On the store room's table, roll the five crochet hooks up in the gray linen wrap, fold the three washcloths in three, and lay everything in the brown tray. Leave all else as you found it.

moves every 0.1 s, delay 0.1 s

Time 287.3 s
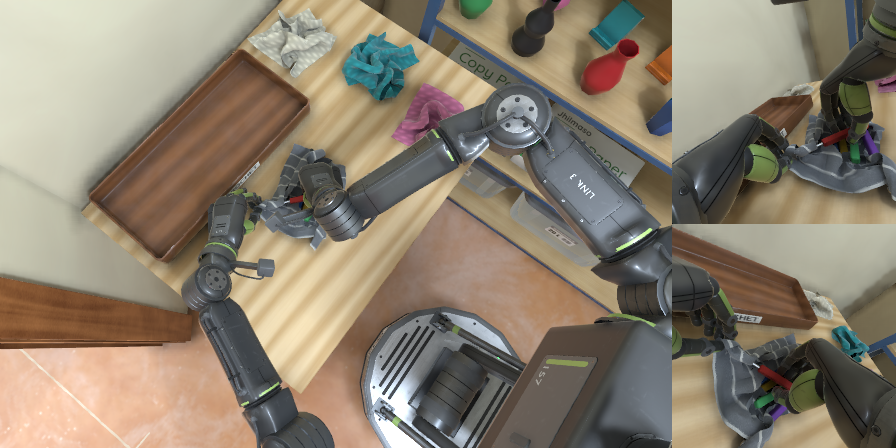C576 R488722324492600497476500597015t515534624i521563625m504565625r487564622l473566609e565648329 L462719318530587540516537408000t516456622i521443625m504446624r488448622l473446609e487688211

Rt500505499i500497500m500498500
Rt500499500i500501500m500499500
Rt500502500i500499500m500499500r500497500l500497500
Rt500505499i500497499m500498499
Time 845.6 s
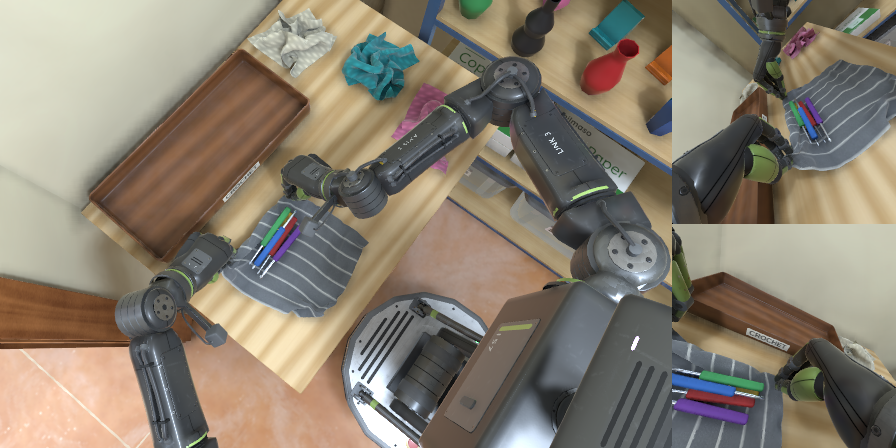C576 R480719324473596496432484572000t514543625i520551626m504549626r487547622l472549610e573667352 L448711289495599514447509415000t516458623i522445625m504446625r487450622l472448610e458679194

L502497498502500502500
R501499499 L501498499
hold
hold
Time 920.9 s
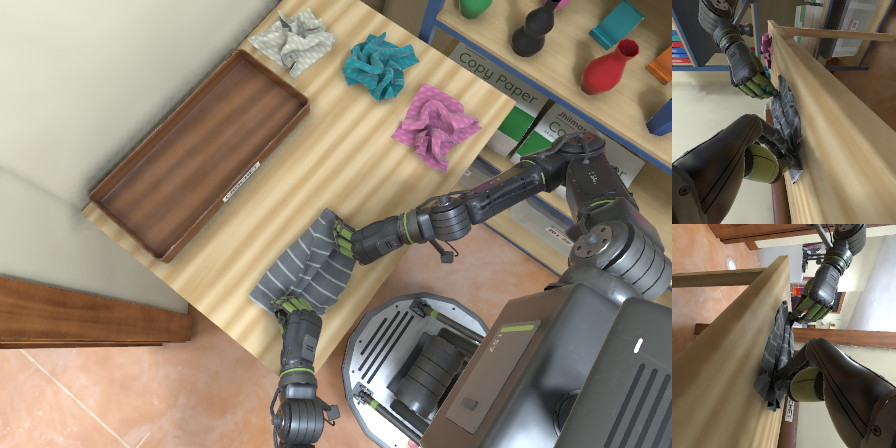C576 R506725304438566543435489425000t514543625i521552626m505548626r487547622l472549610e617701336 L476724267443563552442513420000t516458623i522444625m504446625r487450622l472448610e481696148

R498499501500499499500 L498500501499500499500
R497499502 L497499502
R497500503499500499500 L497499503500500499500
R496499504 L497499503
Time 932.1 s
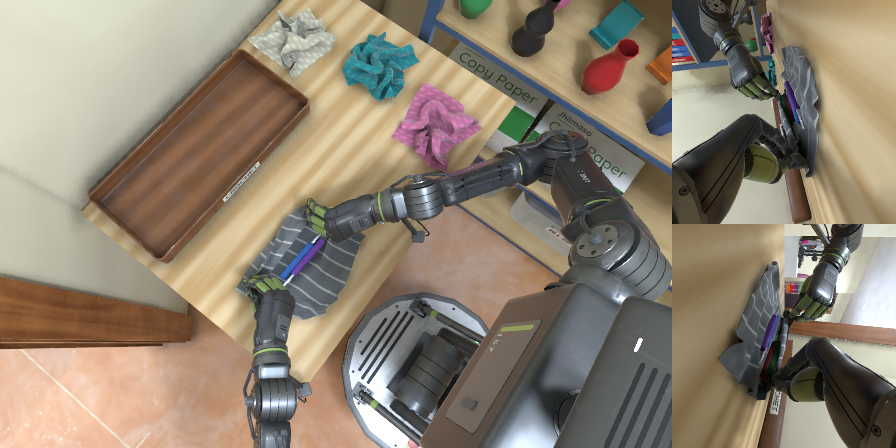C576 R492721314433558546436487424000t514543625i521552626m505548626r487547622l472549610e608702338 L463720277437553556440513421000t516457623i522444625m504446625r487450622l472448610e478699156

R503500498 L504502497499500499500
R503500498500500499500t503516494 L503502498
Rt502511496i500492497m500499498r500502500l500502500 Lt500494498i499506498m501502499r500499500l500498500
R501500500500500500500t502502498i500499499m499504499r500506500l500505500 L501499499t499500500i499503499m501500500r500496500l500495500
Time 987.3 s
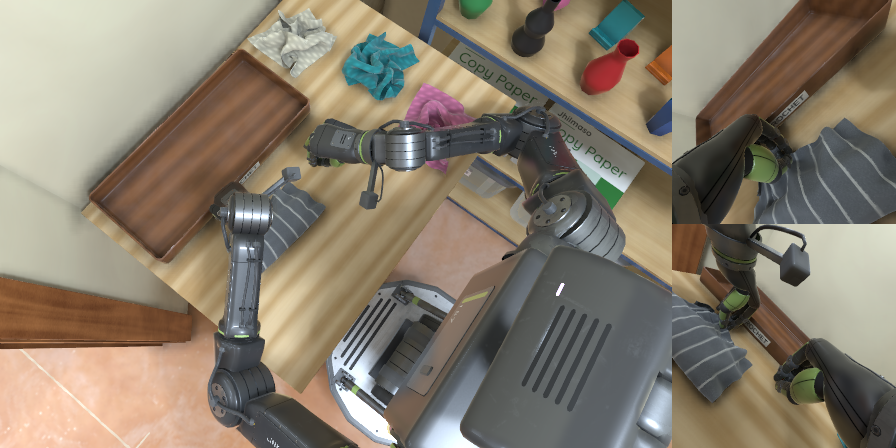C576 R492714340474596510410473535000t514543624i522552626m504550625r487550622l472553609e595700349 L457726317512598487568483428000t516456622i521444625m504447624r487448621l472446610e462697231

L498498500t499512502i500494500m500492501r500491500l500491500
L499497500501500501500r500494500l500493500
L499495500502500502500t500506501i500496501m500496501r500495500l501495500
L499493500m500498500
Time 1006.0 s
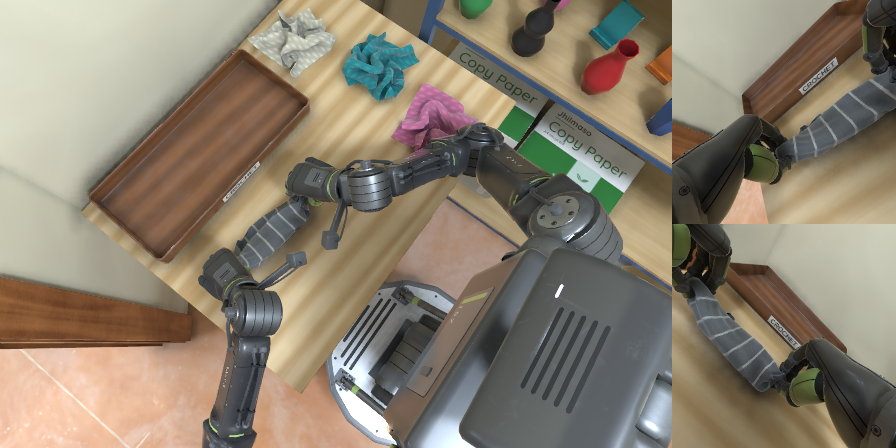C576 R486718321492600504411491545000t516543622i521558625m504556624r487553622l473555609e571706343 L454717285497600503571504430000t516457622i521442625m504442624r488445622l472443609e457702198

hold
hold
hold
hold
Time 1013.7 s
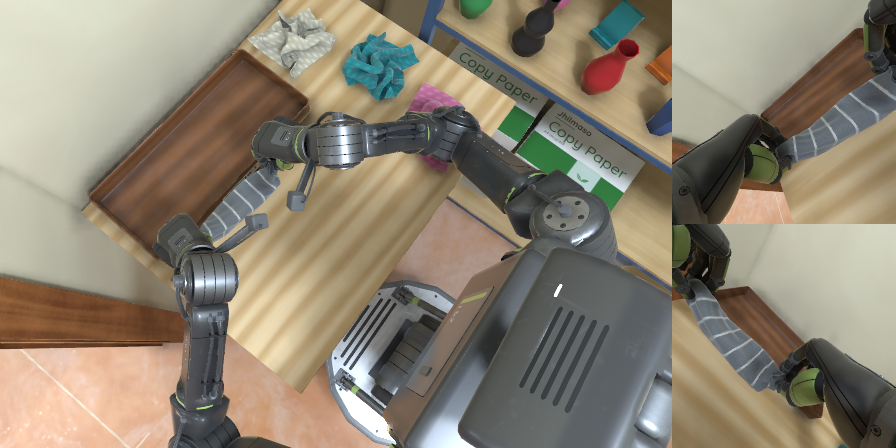C576 R472698333491599505411489544000t516544622i521558625m504556624r487553622l473555609e555696347 L440697296496600504571505430000t516457622i521442625m504442624r488445622l472443609e451691211

R484498513 L484498513502500502500
R484498513501500502500 L484498512
R484498513 L483498512502500501500
R484498513501500502500 L484498512
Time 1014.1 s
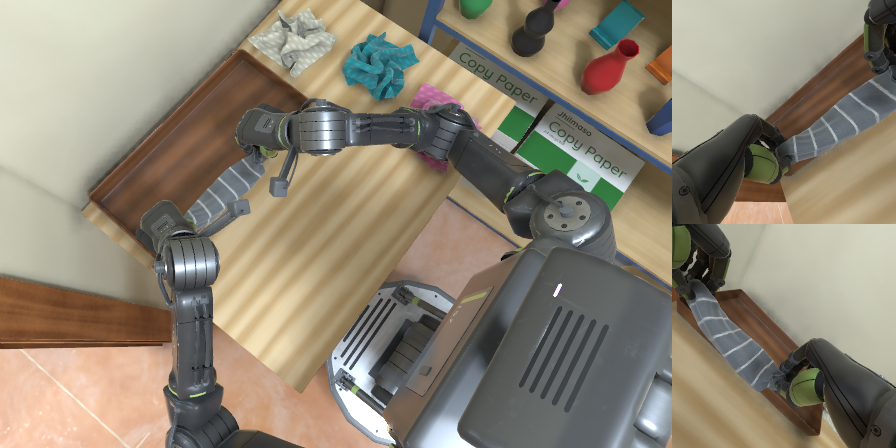C576 R463698339488599506411487544000t516544622i521558625m504556624r487553622l473555609e552694347 L431697303495600505571508430000t516457622i521442625m504442624r488445622l472443609e450688215

R484498513501500502500 L484498512502499502500
R485498512501500502500 L485498512
R485498511501500502500 L485499512501500502500
R486499511501500502500 L485500511e498492507
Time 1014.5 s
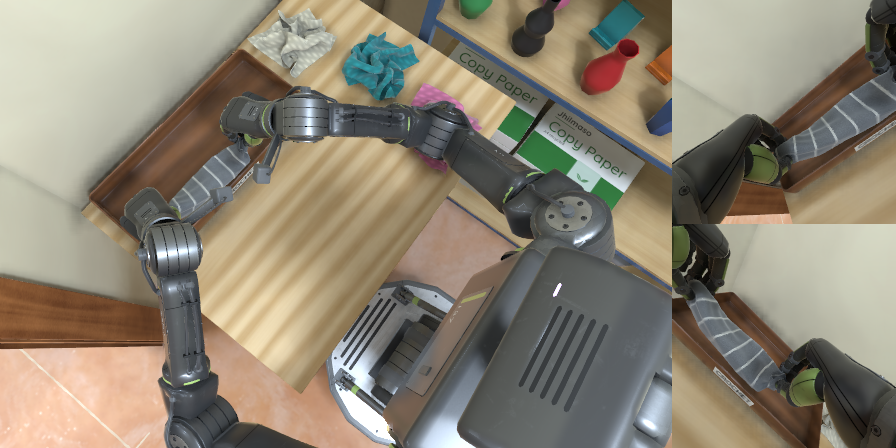C576 R457698344487599507411485544000t516544622i521558625m504556624r487553622l473555609e550692346 L425697307493600507571510431000t516457622i521442625m504442624r488445622l472443609e450687218

R486501511501500502500 L486501511502500501500
R487503511 L487502510502500501500
R488503510501500502500 L487503510
R489503509 L488504509501500502500
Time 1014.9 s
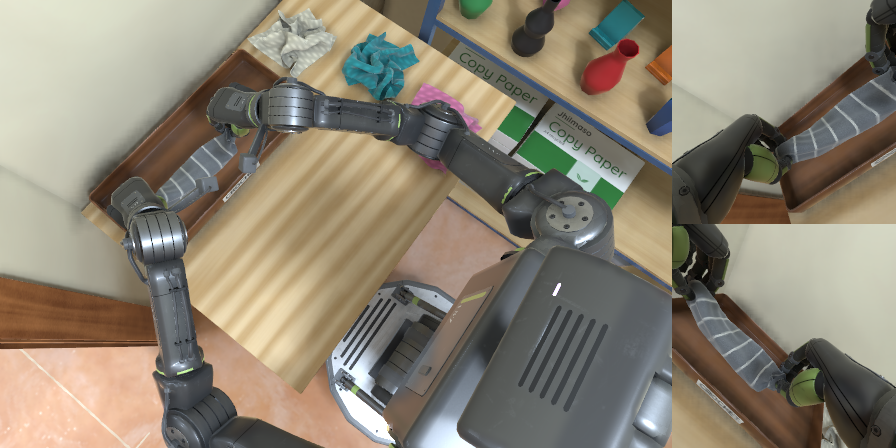C576 R451699349485599508412483544000t516544622i521558625m504556624r487553622l473555609e547691346 L419698312492599508571512430000t516457622i521442625m504442624r488445622l472443609e450685221

R489504508 L489504508
R490504508501500501500 L490504507501500501500
R491504507501500502500e497497500 L491504507501500501500
R492504506 L492504506
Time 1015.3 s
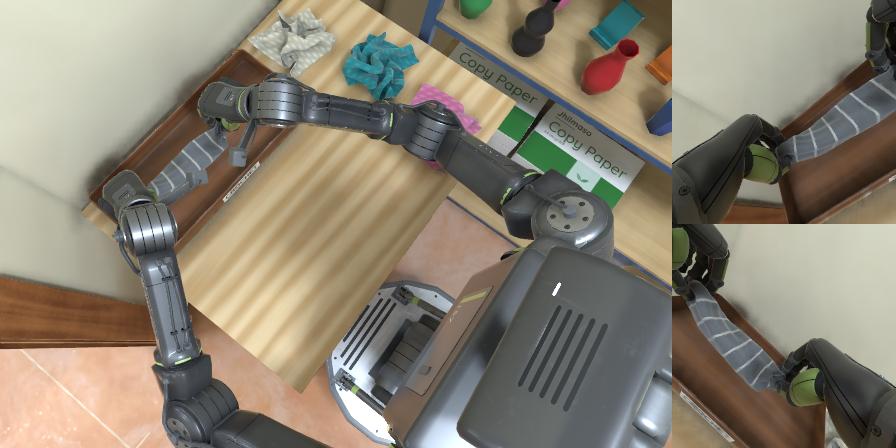C576 R445701353483598509412481543000t516544622i521558625m504556624r487553622l473555609e545690345 L413701317490599509571514431000t516457622i521442625m504442624r488445622l472443609e451684225

R493503506 L493503505501500501500
R494502505501500501500 L494502505501500501500
R495502504 L495502504501500501500
R498501502500500501500
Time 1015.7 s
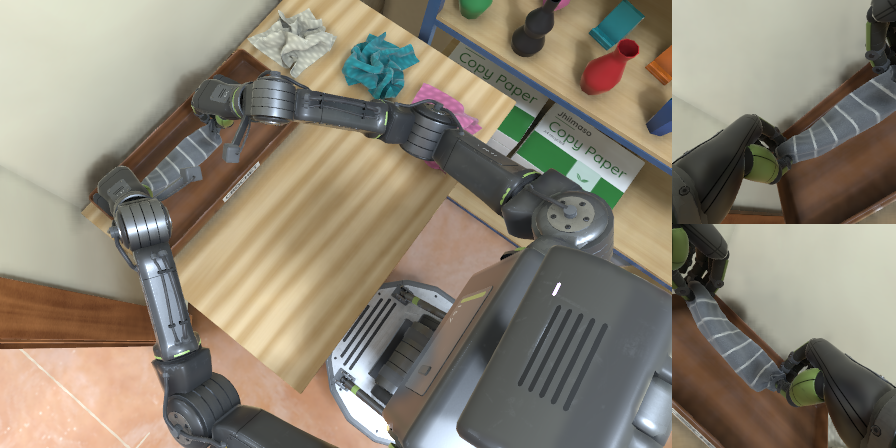C576 R442703356482598509412480543000t516544622i521558625m504556624r487553622l473555609e543689344 L410702319489599510570515431000t516457622i521442625m504442624r488445622l472443609e451683227

R500499500
L500499499
L500499499
hold
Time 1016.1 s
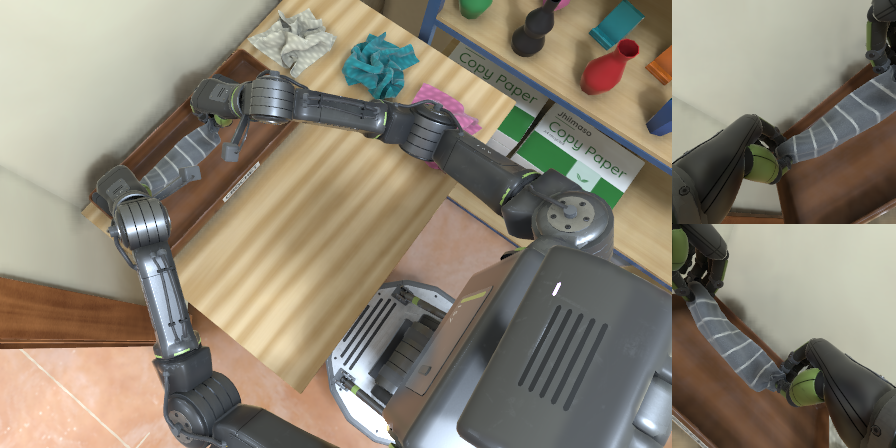C576 R442703356481598509412479543000t516544622i521558625m504556624r487553622l473555609e543690344 L410703319489599511570515431000t516457622i521442625m504442624r488445622l472443609e451683227

hold
hold
hold
hold
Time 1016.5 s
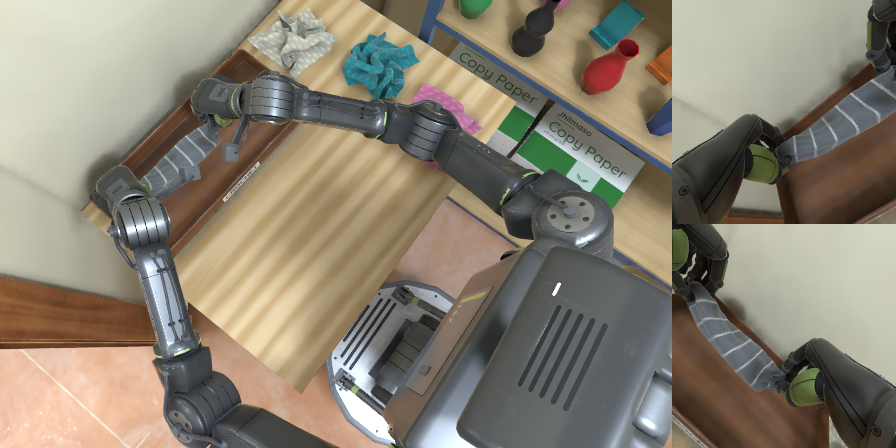C576 R442703356481598509412479543000t516544622i521558625m504556624r487553622l473555609e543690344 L410703320489599511570515431000t516457622i521442625m504442624r488445622l472443609e451683227

hold
hold
hold
hold
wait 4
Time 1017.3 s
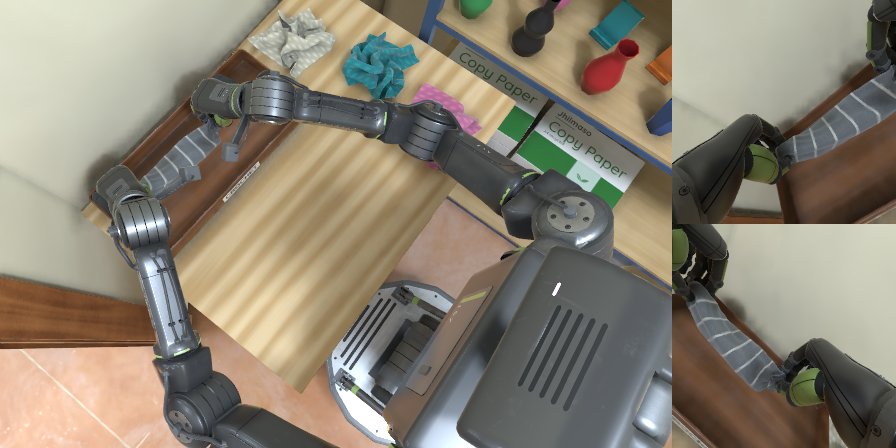C576 R442703356481598509412479543000t516544622i521558625m504556624r487553622l473555609e543690344 L410703319489599511570515431000t516457622i521442625m504442624r488445622l472443609e451683227

hold
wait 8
R501501499 L501500499
R501503499 L501502499
R501504499 L502504499
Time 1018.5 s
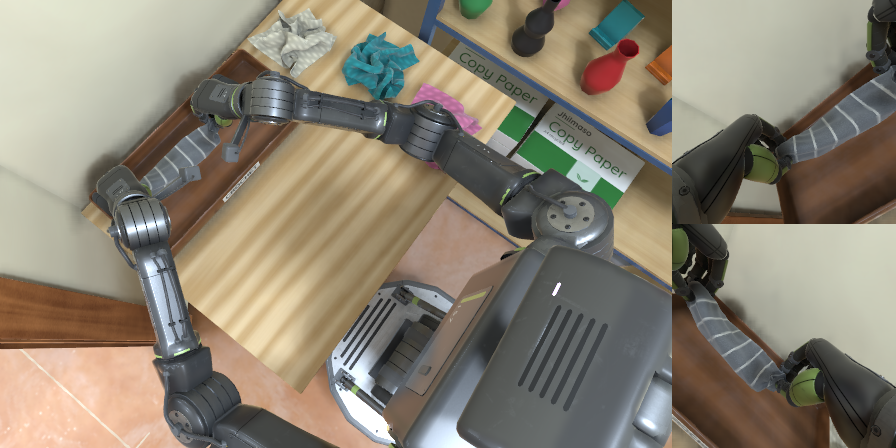C576 R442704356481598509412479543000t516544622i521558625m504556624r487553622l473555609e544690344 L410703319489599511570515431000t516457622i521442625m504442624r488445622l472443609e452684227

R501505499 L502505499
R502506499 L501506499
R502507499 L501507498
R501508499 L501508498
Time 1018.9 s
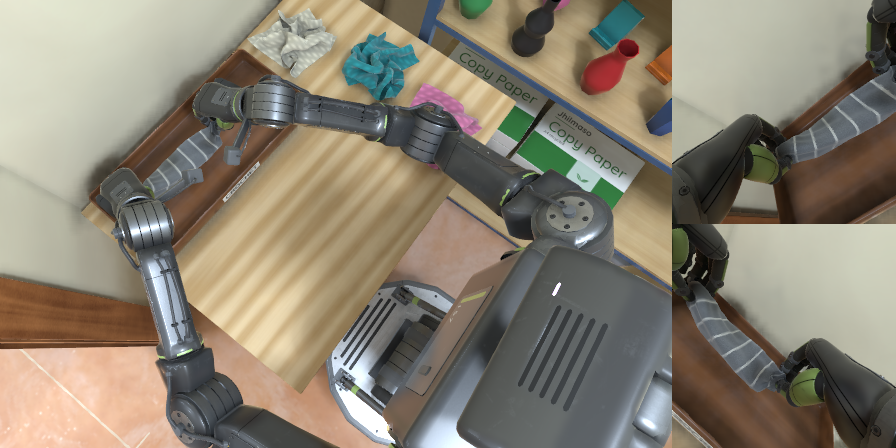C576 R442707356481598509412479543000t516544622i521558625m504556624r487553622l473555609e544691344 L410706319489599511571515431000t516457622i521442625m504442624r488445622l472443609e452685226

R501508499 L501509499
R499508500 L499509501
R498508502500500499500 L498508502
R496508503 L496507503499500499500
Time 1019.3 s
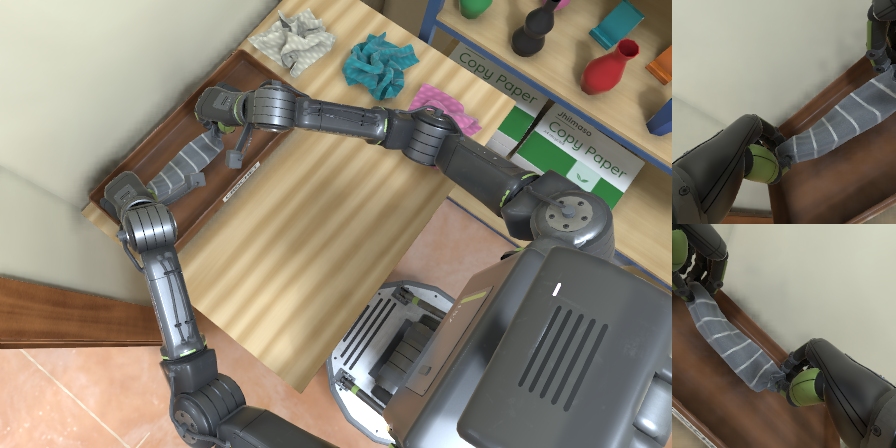C576 R441711356482598509412479543000t516544622i521558625m504556624r487553622l473555609e545693343 L410710320489599511571515431000t516457622i521442625m504442624r488445622l472443609e453687226

R494506504499500499500 L495506504
R493505504 L494504505
R493503505500500499500 L493504505500500499500
R492502506 L492503505
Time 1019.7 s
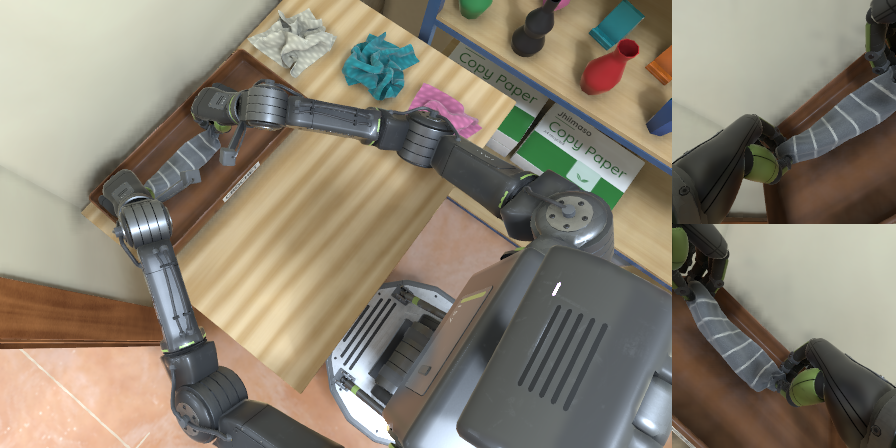C576 R438714359484598508412482543000t516544622i521558625m504556624r487553622l473555609e542692342 L406714322491599509571513431000t516457622i521442625m504442624r488445622l472443609e454685229

R492502506 L492502506
R492503505500500500500 L492503506499500500500
R493503505499500499500 L492503505
R493503505 L493503505
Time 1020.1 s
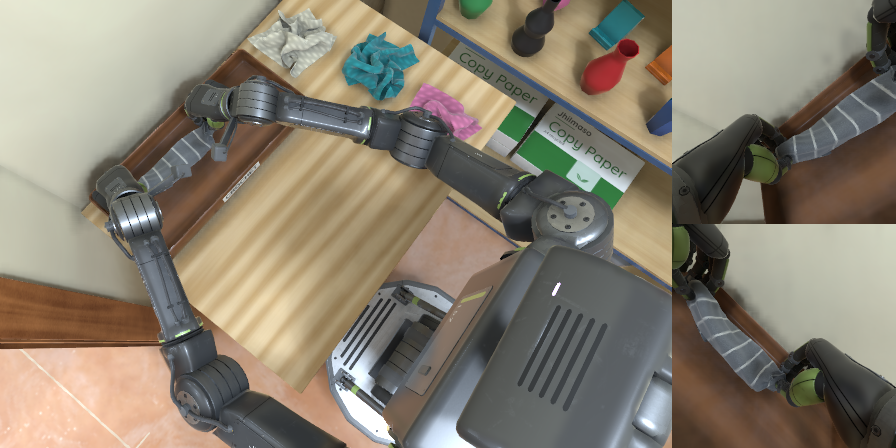C576 R434716361485599507412483544000t516544622i521558625m504556624r487553622l473555609e538689341 L403716325491599508571512430000t516457622i521442625m504442624r488445622l472443609e455683234

R493504505 L493503505500500499500
R494504505 L494503505
R495504504500500499500 L495504503499500500500
R495504503 L496504503
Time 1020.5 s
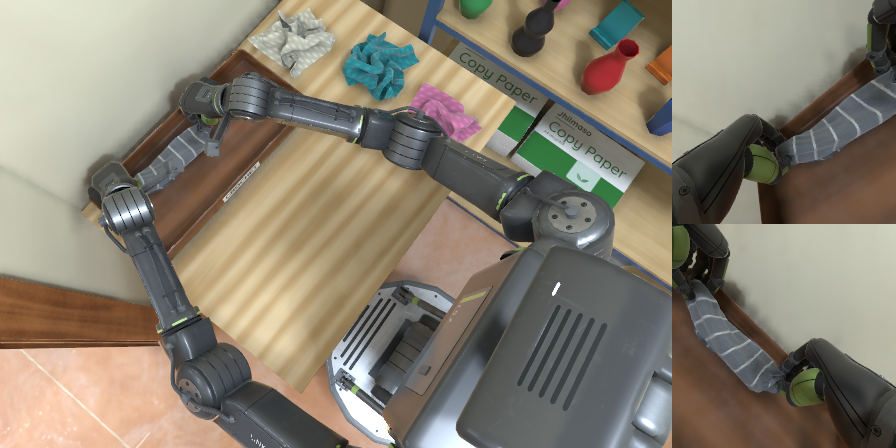C576 R432718364485599507412484544000t516544622i521558625m504556624r487553622l473555609e536688339 L400717327493599508571511430000t516457622i521442625m504442624r488445622l472443609e455680237

R496504503 L496504502
R497504502 L497505502
R498504501 L498504502
R498503501 L498503501
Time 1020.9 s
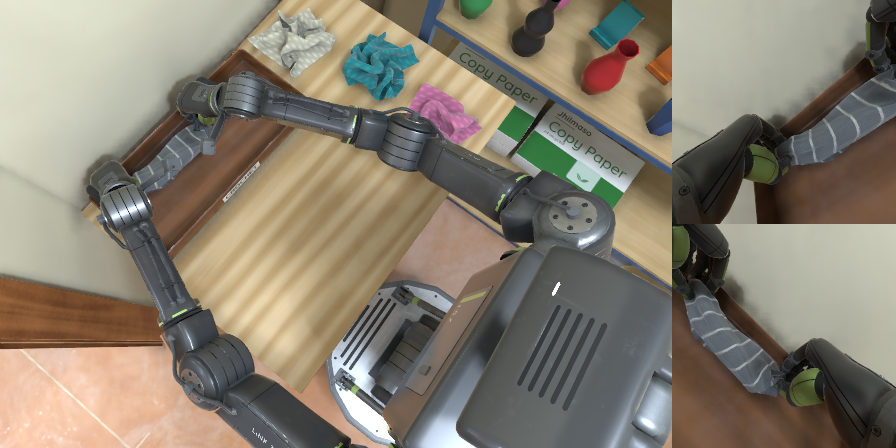C576 R430721365486599507411485544000t516544622i521558625m504556624r487553622l473555609e533686338 L398720328492599507571510430000t516457622i521442625m504442624r488445622l472443609e457678241

R499503501 L499502500
L500501500
L501499499
hold
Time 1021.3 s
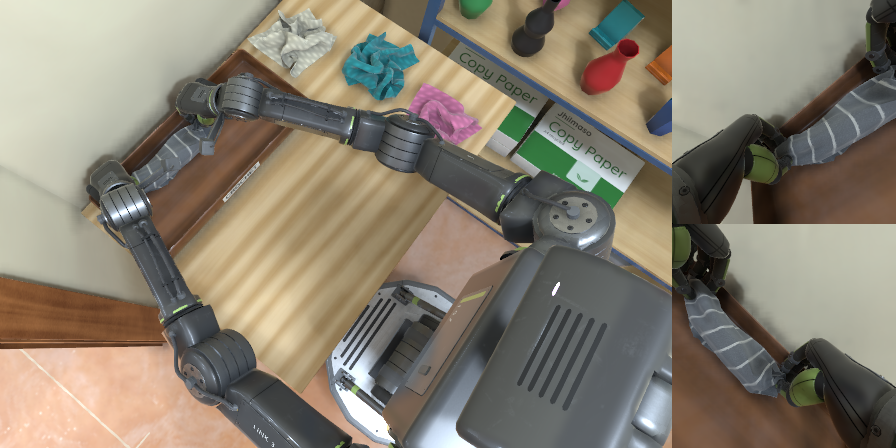C576 R429722365486599507411485544000t516544622i521558625m504556624r487553622l473555609e532686337 L397721329492599507571510430000t516457622i521442625m504442624r488445622l472443609e457677242

hold
hold
hold
hold
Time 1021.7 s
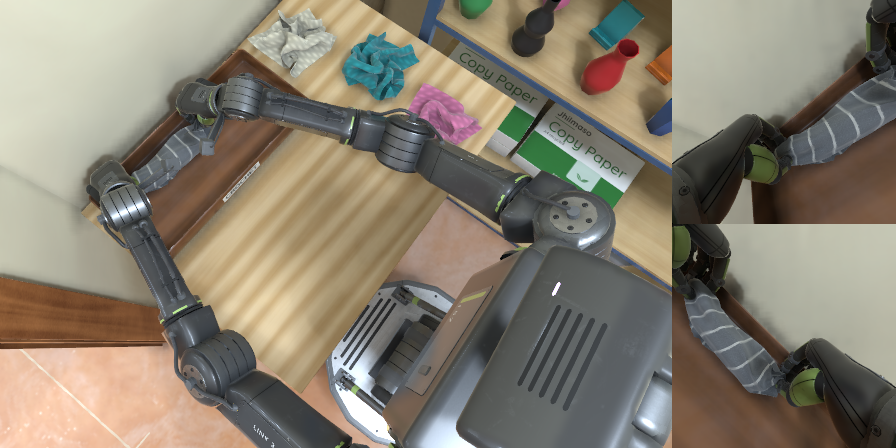C576 R429722365486599507411485544000t516544622i521558625m504556624r487553622l473555609e532686337 L397721329492599507571510430000t516457622i521442625m504442624r488445622l472443609e457678242

hold
hold
hold
hold
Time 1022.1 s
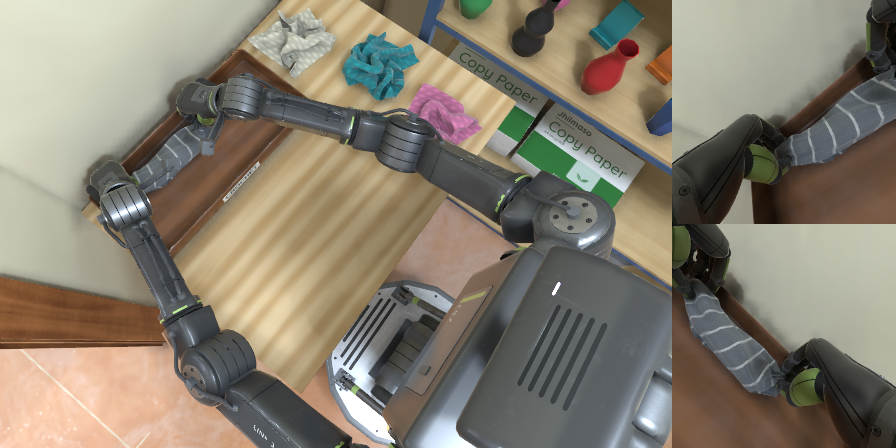C576 R429722365486599507411485544000t516544622i521558625m504556624r487553622l473555609e532686337 L397721329492599507571510430000t516457622i521442625m504442624r488445622l472443609e457678242

hold
R501501499 L502501498
R501503499 L502503498
R501503499 L501503498
R501502499 L501502499
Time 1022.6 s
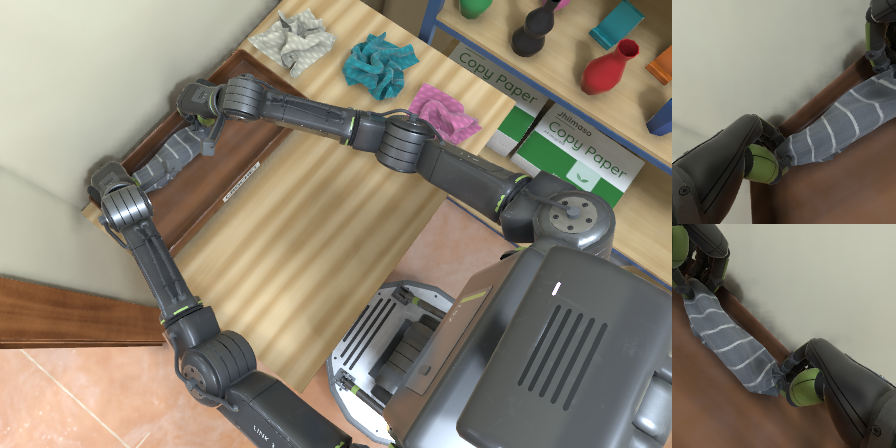C576 R429723365486599507411485544000t516544622i521558625m504556624r487553622l473555609e532686337 L397722329492599507571510430000t516457622i521442625m504442624r488445622l472443609e457678242

hold
R501499500
Rt500505498i500494498m500499500r500501500l500501500
R501498500t500496501i500499499m500502501r500505500l500505500
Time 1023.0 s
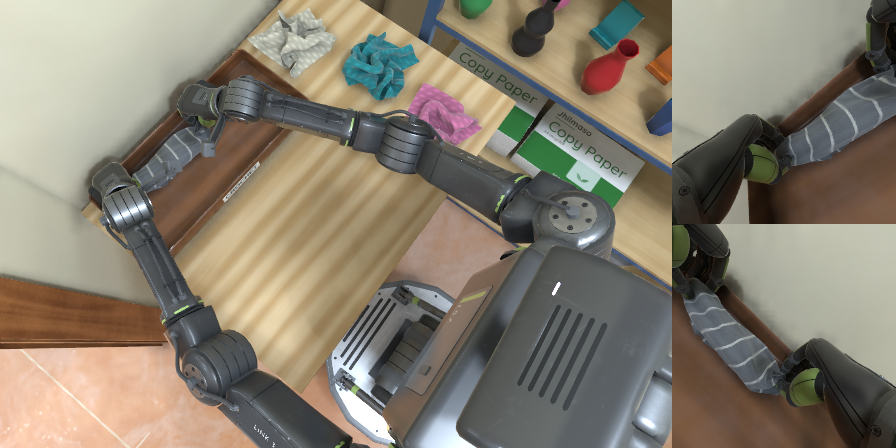C576 R429724366486599507411485544000t516544622i521558625m504556624r487553622l473555609e532687337 L397723329492599507571510430000t516457622i521442625m504442624r488445622l472443609e458678242

R502499500t499491502i500502500m500504501r500508500l500506500 Lt500498499i499504499m500501500r500499500l500499500
Rt499488502i500505500m500507501r500509500l500507500 L502498498t500506501i499499500m500498501r500495500l500495500
R502499501t500489501l500506500 Lt499511502i500496500m500496501r500492500l500493500
R502498501i500505500m500505500r500505500l500506500 L501499497t499514503i500493501m500494501r500491500l500492500
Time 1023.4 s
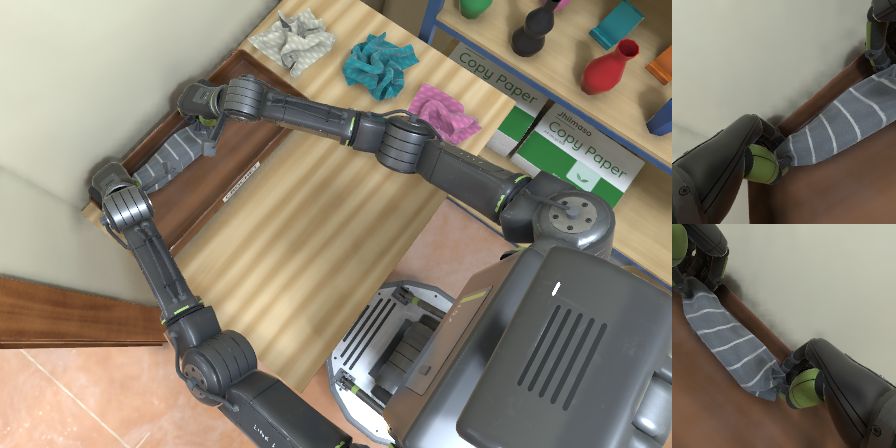C576 R429724366486599507411485544012t515534624i521561625m504561625r487561622l473561609e532687337 L397723329492599507571511430003t516460622i521442625m504441624r488442622l472440609e458679242

R503498502t500497500i500502500m500502500 Ll500494500
R504498502t500497500i500503500m500503500r500503500l500504500 L501498498t500507501i500495501m500496501r500495500l500494500
R505498503t500498500r500502500 L502497498i500497500m500497500
R505497504t500497500i500503500m500503500r500503500l500503500 L502497497t500503500i500496500m500496500r500496500l500496500
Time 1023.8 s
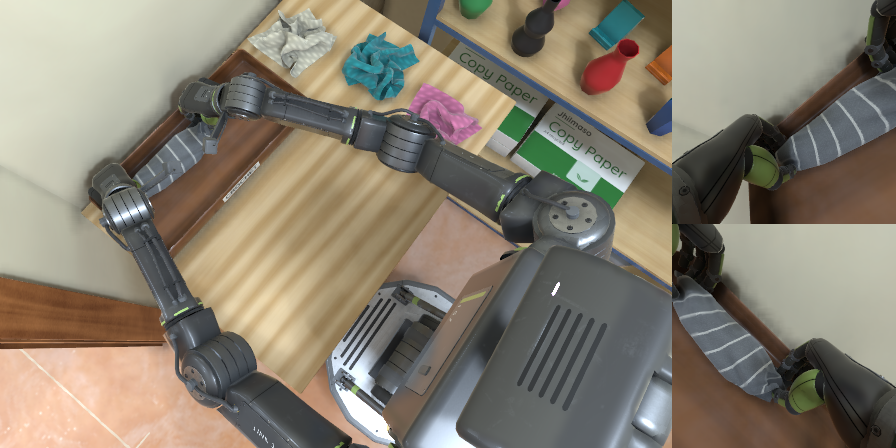C576 R430724367486599507411484544021t515529624i521565625m504565625r487565622l473567609e533687338 L397723328492599507571510430022t515472625i521435626m504435626r488434622l472432609e457679241

R505497505 L501497497
R505497505t500497500i500503500m500503500r500503500l500503500 L500496497t500504500i500496500m500496500r500496500l500496500
R505494504 L500493497
R505491504t500497500i500503500m500503500r500503500l500503500 L501491497t500504500i500496500m500496500r500496500l501496500
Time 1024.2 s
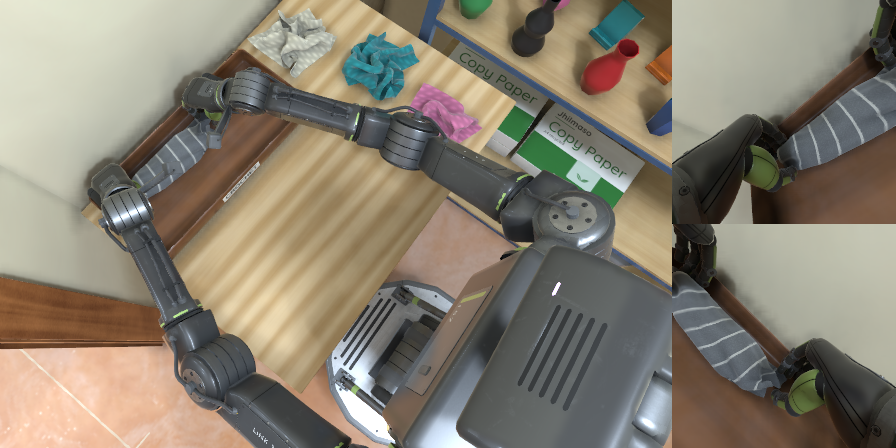C576 R432723369486599507411484544026t515527624i521567625m504567625r487568622l473570609e534687339 L397722328492599507571510430028t515474625i521431626m504431625r488431622l472429609e457679241

R505488503 L501488496
R505485503t500497500i500502500m500502500r500502500l500503500 L501486496t500503500i500497500m500497500l500498500
R506482503 L501483496r500499500
R507482503i500502500m500502500r500502500 L501482496l500499500
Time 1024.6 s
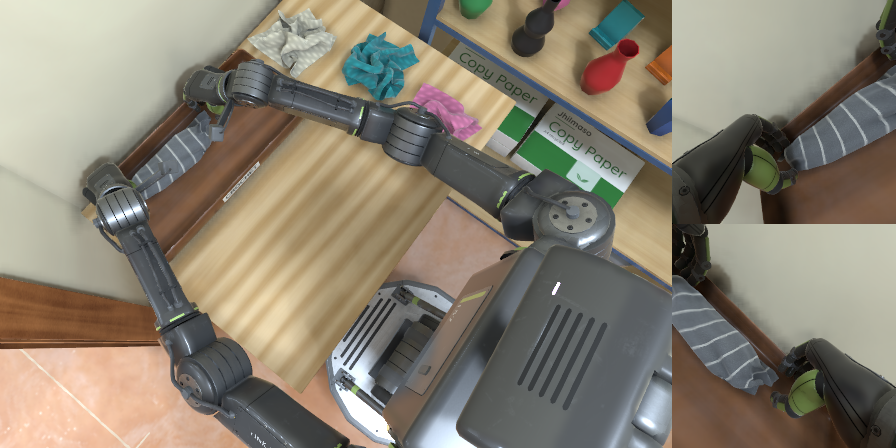C576 R434718371486599507411484544032t515523624i521570625m504571625r487571622l473573609e536685342 L397717326492599507571511430037t514479625i521427626m504427625r488427622l473425609e455678239

R507482501500500501500i500501500m500501500r500501500 L502482495
R508482500t500499500i500501500m500501500r500501500 L504482494501500500500
R511481499501500501500 L506481493502500501500
R513480498501500502500e512499510 L508480492502500502500e493500488
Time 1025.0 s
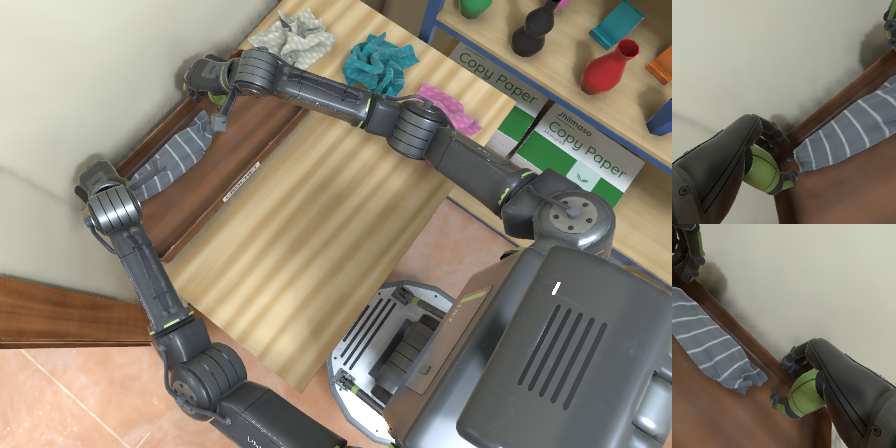C576 R436712372485599507412484544034t515522624i521572625m504572625r487572622l473574609e538685343 L398711325492599508571511430038t514479625i521427626m504426625r488426622l473424609e454678237

R515479496501500503500 L509479491502500502500
R515479496501500503500 L509479490502500502500
R510486496 L507486493
hold
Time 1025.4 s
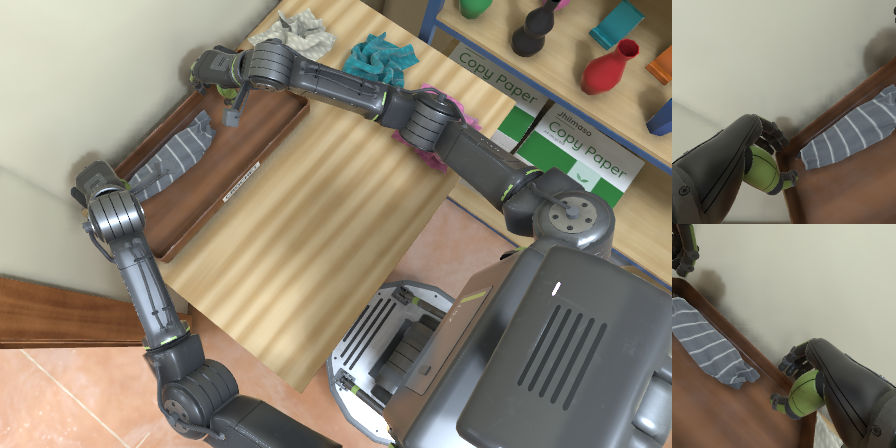C576 R442703371481598509412479543035t515522624i521572625m504572625r487572622l473574609e544685348 L401702322489599511571516431038t514479625i521427626m504426625r488426622l473424609e451679230

hold
hold
hold
R501498499501500500500
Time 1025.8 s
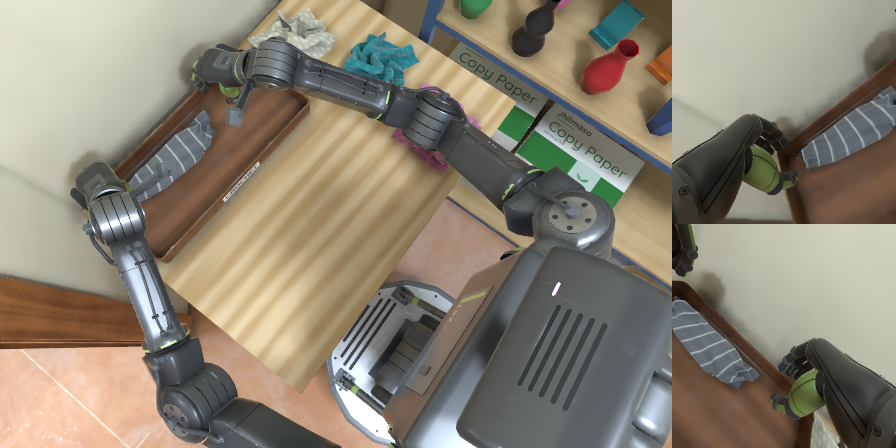C576 R442702371481598509412479543035t515522624i521572625m504572625r487572622l473574609e545685348 L401701321489599511571516431038t514479625i521427626m504426625r488426622l473424609e451679230

R505497500501501500500 L503497497
R511496502500503500500 L507496495500501500500
R517494503499505499500 L512495492499501499500m500501500
R521493504499506499500 L516494490499501499500
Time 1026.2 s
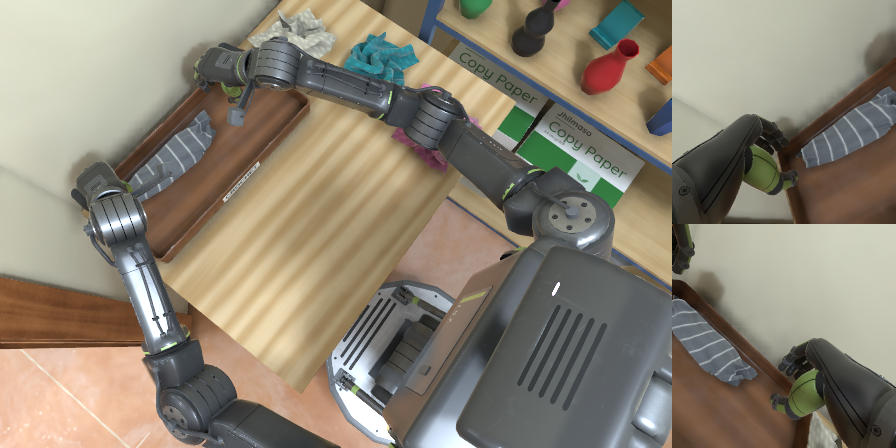C576 R445701372482598510414479546035t515522624i521572625m504572625r487572622l473574609e547686349 L403700320489599511570515430038t514479625i521427626m504426625r488426622l473424609e450680228

R524491505499507499500 L518493489499502499500
R527491505499508499500 L519493488499503499500
R530491505499509498500 L521493487499503499500i500501500l500501500
R533492506499509498500 L523493486499503499500
